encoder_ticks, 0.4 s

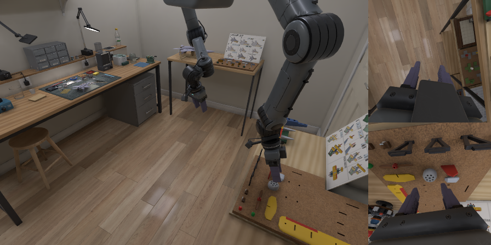R joints -26 58 -52 88 10 -46 118, 90 -495 920, 12 -39 -91, 82 56 -14, 56. L joints 22 1 -117 89 -69 -87 -167, 50 -8 998, 34 4 -94, 13 -99 1, 48. Torso joints 787. Base. Camera -524 -802 1534, 43 72 -55, 86 -50 1
1752,2710,1456,3051,2163,1528,3387,56,2301,2064,715,3065,1265,1053,147,48,787,0,0,2048

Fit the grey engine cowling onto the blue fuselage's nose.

1748,2612,1473,2963,2309,1498,3460,56,2311,2039,689,3041,1256,1074,169,48,786,0,0,2048
